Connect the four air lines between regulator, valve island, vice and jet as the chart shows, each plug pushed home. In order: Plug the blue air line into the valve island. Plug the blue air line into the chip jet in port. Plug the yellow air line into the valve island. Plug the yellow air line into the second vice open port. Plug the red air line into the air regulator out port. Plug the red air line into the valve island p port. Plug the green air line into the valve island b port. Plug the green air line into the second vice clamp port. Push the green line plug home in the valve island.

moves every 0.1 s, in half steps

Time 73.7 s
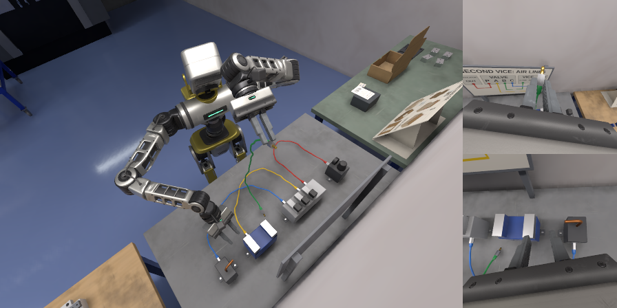C554 R475719306547581464439500421035e381671349 L510611335534547419408500461012e534623423

L495508503502500500500
L487516508506504501500
L477528514510508502500
R502500502500500500517 L468540519512510504500
R505504509 L462550524513514504500
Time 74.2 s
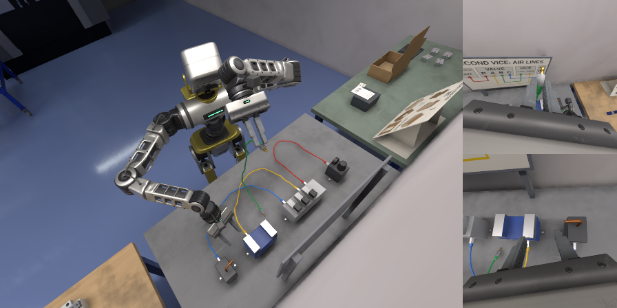C554 R475719306547581464439500421052e381671349 L503619339528553420405501467012e536625423

R509508518500502500500 L459554526515514505500
R519516534500504500500 L459550526515514505500
R528524549500506500500 L462548524514514502500
R536534565502508500500 L466544521514512502500
R542538576502510500500 L470540519512510504500
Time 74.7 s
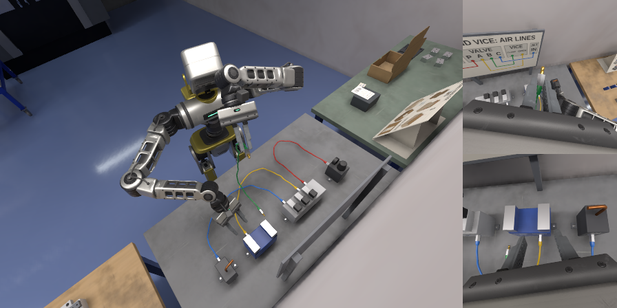C554 R482725319544581462434500425052e385673348 L493632346517564425402502480012e539629421

R545538581500512502500 L470538519512510504500
R545540583500510502500 L470536519512510502500
R545540583500510500500e564524494 L470538519512510502500
R543542582502510500500e571522498 L468538519512512502500
R542542578502510500500 L473534518510510504500
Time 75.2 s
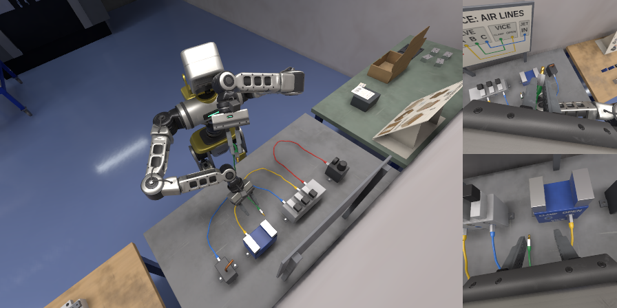C554 R495737342540582458427500432052e402679346 L485642351508572431401501490012e539632419

R537542569500510500500 L475532516510508504500
R530540554500510500500 L480524513508506501500
R520534536502510500500 L487516508506506501500
R509526520 L493508503
R503520509500502500500 L498504502
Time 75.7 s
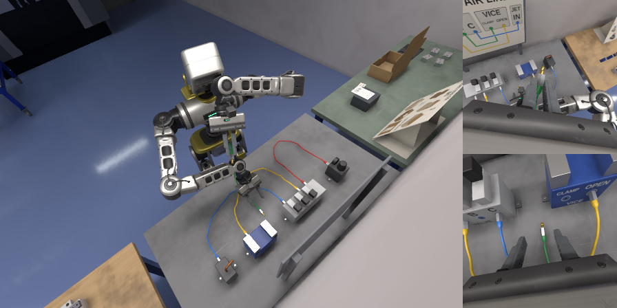C554 R501746353536582455422500437052e416688348 L481647353503576435400500495012e539634417

R500510500500502500500
R500502500
hold
hold
R503510496500502502490
R505522493502504502483
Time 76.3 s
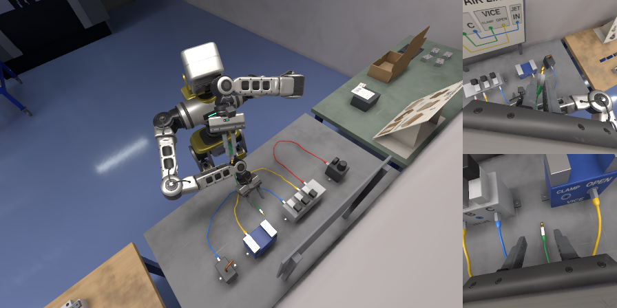C554 R501747353535582455421500439044e417689349 L481647354503576435400500495012e539634417

R508538487504504503500
R509548483506506503500
R507550485506506503500e515518509
R506546489504504503500
R503538494
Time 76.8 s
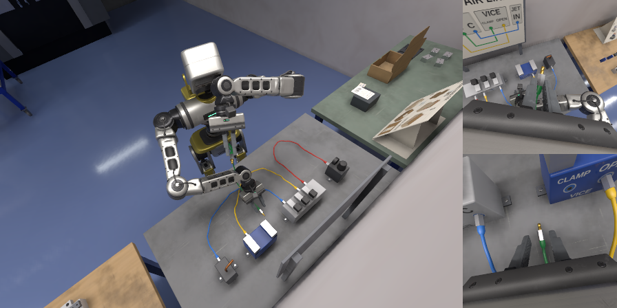C554 R503760349530585457418500442035e420694351 L481647354503576435400500495012e539634417

R500530498500502500500
R500520500
R500512500
R500506500
hold
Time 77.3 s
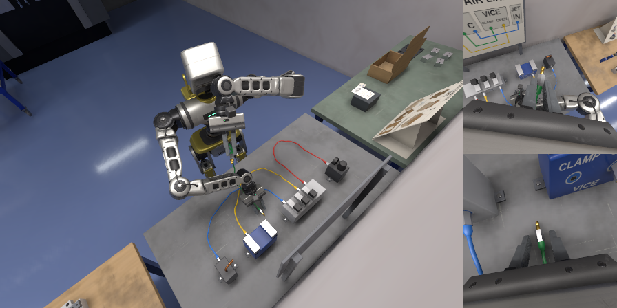C554 R503765349530585456418500443035e421697352 L481647354503576435400500495012e539634417

hold
R500500500500500500465
hold
hold
hold
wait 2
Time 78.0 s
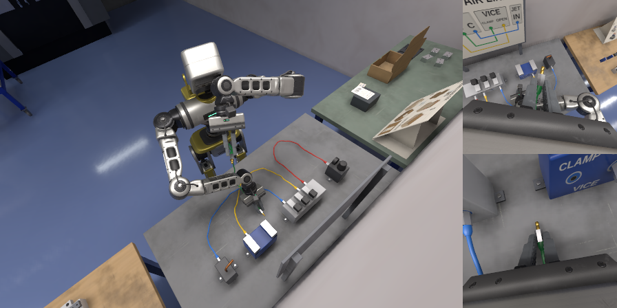C554 R503765349530585456418500443014e421697352 L481647354503576435400500495012e539634417

R500490502
R500478502
R498462502
R497448504
R497436504500498500500 L502502500
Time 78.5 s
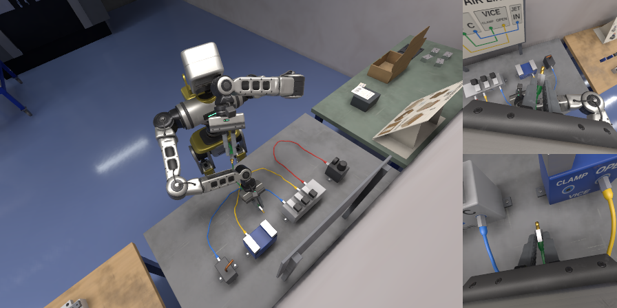C554 R503755350530585457418500443014e420693351 L481647354503576435400500495012e539634417

R498432502e494458487 L506506499500498500500
R496442501 L514518498500496500500
R494458499 L525534496500494500500e521512508
R493476493 L537554494500492500500
R492490488500498500500 L550570494502490500500
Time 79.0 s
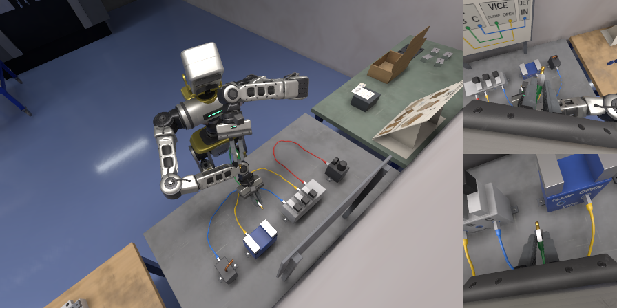C554 R501743349531585457418500442014e418685348 L488657353507576435401500489012e544638418

R492500488 L558580495502488500500
R492504488 L560584496502488500500
R490506488 L559586498502486500500
R490508486 L557588499502486500500
R490506486500498500500 L556588503502486500500
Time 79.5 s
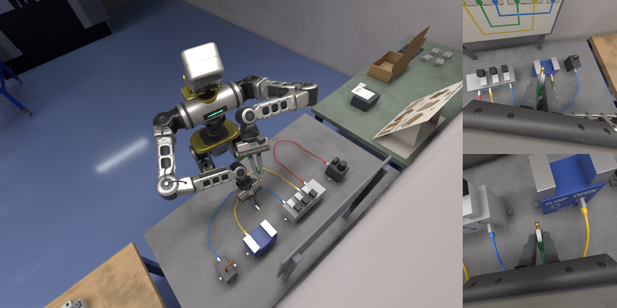C554 R498744345531585457419500441014e414686348 L504681352515577438403500477012e556651422

R488506486 L556588505502486500500
R490506488 L553590509500486500500
R490506488 L549590512500486500500
R490506486500498502500 L548590518502486500500e524544524
R490506486 L545592522502486500500e522540526
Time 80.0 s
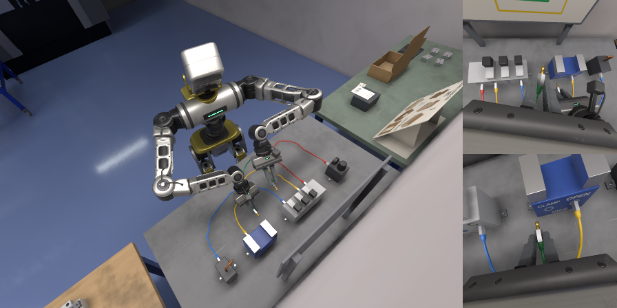C554 R496746342531585457420499440014e410686347 L518706355523577441407500464012e564664429

R490506486 L543592523502486500500e520544526
R488506486 L540592527502486500500e518544525
R488506486500498500500 L537592531500484500500e516544527
R490506488 L535592532500486500500e512548526
R490506488 L533590534502486500500e510546526
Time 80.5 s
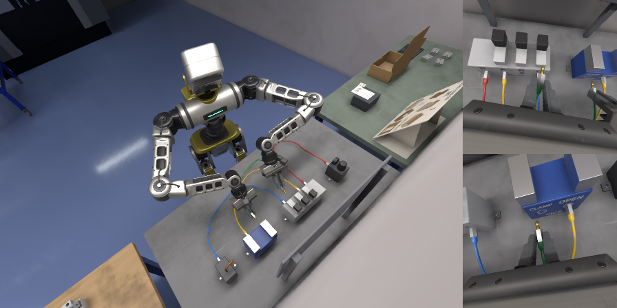C554 R493748338532585458420500439014e406686347 L529732363530578445413500451012e569677436

R490510486 L531590536502486500500e506542523
R494514487 L528582529502486500500e501538516
R496518487500498500500 L523572520502486500500e498534510
R500522490 L516556513500488500500
R501524494500498498500 L510540504500490500500
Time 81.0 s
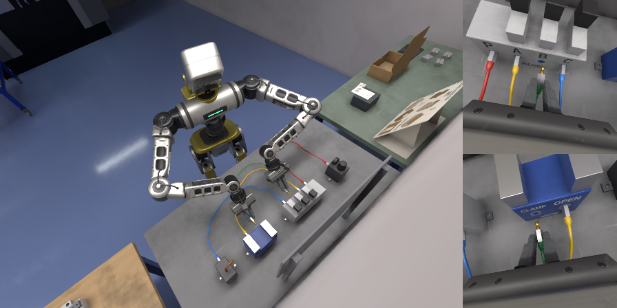C554 R491753335532585458421500439014e405687347 L535752369537579450420500441012e569687440

R503520496 L506526499502492500500
R503514496 L502514498
L500506500500498500500
hold
hold
hold
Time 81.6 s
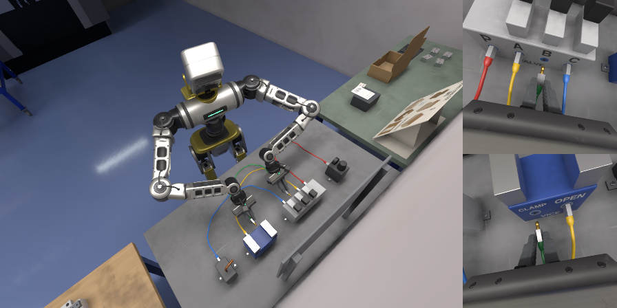C554 R492755334533585458421500438014e405689348 L536755369538579452421500438012e568690439

R500500498 L502500498502500502500
R503500494502500502500 L505500497505500505500
R505500493 L505498495509500506500
R508500491 L505498493
R506500491 L506498491502500502500
